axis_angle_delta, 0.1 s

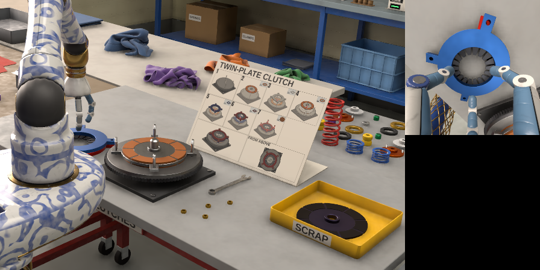R 454 379 84, -2 0 -100, 50 -87 0, 75, tips 0 -46 147, 39 22 147, -39 23 147. Base. Camera -734 -1134 822, 71 60 -37, 66 -75 6

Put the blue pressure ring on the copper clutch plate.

position: 0.2 0.0 -2.8; rotation: -0.04 -0.70 -0.71 0.7; gripper: 7.6; thumb: 0.0 0.0 0.0; index: 0.0 0.0 0.0; middle: 0.0 0.0 0.0
base: 0.0 0.0 0.0
